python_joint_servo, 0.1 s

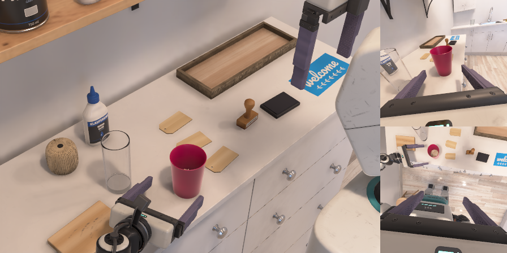R joints 169 9 -123 65 -15 115 -131, 295 -75 430, 0 0 -100, 0 -100 0, 128. L joints 97 67 -116 112 -9 23 -94, 484 101 66, 32 -89 -33, -94 -34 0, 115. Torso joints 367. Camera -77 648 980, 51 -54 -67, -70 -71 3
right.servo_j([2.950, 0.153, -2.151, 1.132, -0.270, 2.013, -2.281])
right.gripper.move(0.128)
left.servo_j([1.699, 1.163, -2.027, 1.959, -0.155, 0.400, -1.638])
left.gripper.move(0.115)
torso.move(0.367)

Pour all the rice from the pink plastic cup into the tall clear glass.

left.servo_j([1.623, 1.044, -1.971, 1.928, -0.130, 0.307, -1.651])
